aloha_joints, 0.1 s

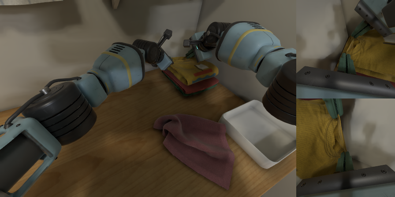R joints 124 10 -98 22 -76 45 -105, 855 -199 72, 65 22 -73, 66 32 68, 2. L joints 114 -10 -70 26 70 -33 -32, 809 -97 77, 68 -52 -52, -73 -56 -39, 2. Torso joints 301. Base. Head 0 45. Camera 228 0 404, 71 0 -71, 0 -100 0
[1.996, -0.182, -1.219, 0.462, 1.225, -0.573, -0.557, 0.02, 2.168, 0.177, -1.702, 0.392, -1.330, 0.781, -1.833, 0.02, 0.301, 0.000, 0.000, 0.000, -0.001, 0.785]

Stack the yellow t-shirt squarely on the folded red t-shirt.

[1.996, -0.188, -1.224, 0.442, 1.213, -0.547, -0.565, 0.00, 2.158, 0.162, -1.687, 0.361, -1.322, 0.754, -1.860, 0.04, 0.301, 0.000, 0.000, 0.000, -0.001, 0.784]
